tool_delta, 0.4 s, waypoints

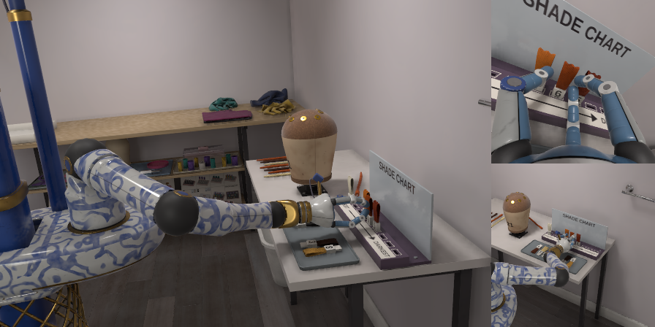R 278 495 1152, 99 4 11, 10 9 -99, 27, tips 0 -42 148, 10 5 146, -10 6 146. Camera 578, -2 29 96, 100 8 0

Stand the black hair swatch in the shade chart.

R495485456497451501498t500504499i500500500m500500500
